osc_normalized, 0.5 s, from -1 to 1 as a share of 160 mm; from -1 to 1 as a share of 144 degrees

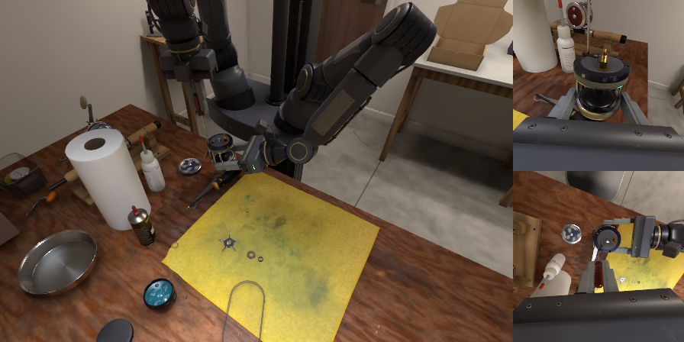R 443 62 243, -3 9 -100, -39 92 10, 11. L 412 99 73, 30 -89 -34, -95 -32 0, 69. Base. Camera 863 514 594, -60 -41 -69, -56 83 0

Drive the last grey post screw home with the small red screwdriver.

[-0.015, -0.038, 0.083, 0.014, -0.028, 0.301, 1.00, 0.000, 0.000, 0.000, 0.000, 0.000, 0.000, -0.08, 0.000, 0.000, 0.000]
